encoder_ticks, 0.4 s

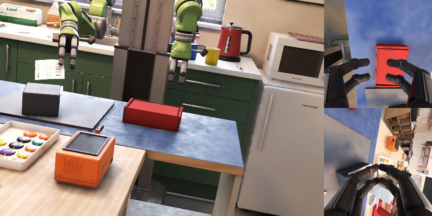R joints 2 -21 43 88 39 -69 -4, 611 -142 165, 78 26 -57, 54 19 82, 0, tips 19 -4 146, 18 9 146, -18 9 147, -18 -4 147. L joints 3 -12 63 63 61 -149 -121, 499 216 136, 2 0 -100, 100 0 2, 34, tips 18 25 130, 18 -25 130, -18 -25 130, -18 25 131. Torso joints 810. Base. Camera 1843 275 452, -95 -7 -29, -11 98 14
2068,1807,2540,3054,2487,1264,2004,0,19,-4,146,18,9,146,-18,9,147,-18,-4,147,2077,1914,2766,2766,2745,349,669,34,18,25,130,18,-25,130,-18,-25,130,-18,25,131,810,0,0,2048

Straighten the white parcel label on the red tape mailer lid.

2072,1808,2544,3055,2491,1256,2006,0,19,-1,145,18,5,145,-18,3,145,-18,2,145,2077,1914,2766,2766,2745,349,670,34,18,26,130,18,-25,130,-18,-25,130,-18,26,131,810,0,0,2048
